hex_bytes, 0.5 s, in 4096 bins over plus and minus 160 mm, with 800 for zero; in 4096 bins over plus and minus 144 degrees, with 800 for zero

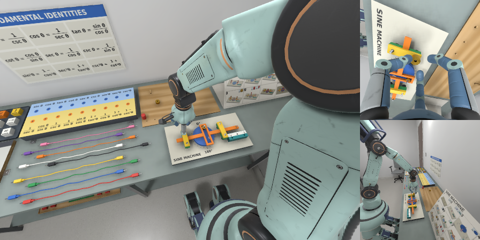R 11 548 326, -1 100 1, -7 -1 100, 38, tips 0 -27 147, 23 13 147, -23 13 146. Base. Camera 635, 0 84 55, 100 0 0

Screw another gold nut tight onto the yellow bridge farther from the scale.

A90CA37BA8057FE5D7C1C8008197FA7EA7F880480A7EF7FD800800800
